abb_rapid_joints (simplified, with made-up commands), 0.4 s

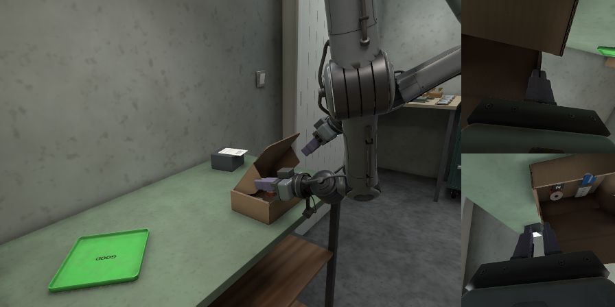R joints -39 12 -36 107 36 -22 0, 250 -117 172, 68 2 -73, -4 100 0, 22. L joints -12 3 -65 49 73 15 45, 286 102 121, 98 4 -21, -5 100 -3, 2. Torso joints 759. Base. Camera -190 706 483, 66 -68 -32, -73 -68 -6
T_ROB_R: MoveAbsJ [-38.5,11.9,-36.4,107.2,35.9,-22.3,0.4], v10, fine, tool0;
T_ROB_R: g_MoveTo 21.7;
T_ROB_L: MoveAbsJ [-12.3,3.5,-65.0,49.0,72.7,14.7,44.5], v10, fine, tool0;
T_ROB_L: g_MoveTo 1.7;
Set_torso [759.2];
Set_base [0.0,0.0,0.0];

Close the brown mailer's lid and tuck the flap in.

T_ROB_R: MoveAbsJ [-40.5,21.6,-36.1,116.7,32.5,-32.2,-9.1], v100, fine, tool0;
T_ROB_L: MoveAbsJ [-12.3,3.4,-64.9,48.7,72.8,15.0,44.9], v10, fine, tool0;
T_ROB_L: g_MoveTo 0.4;
Set_base [0.1,0.0,0.0];
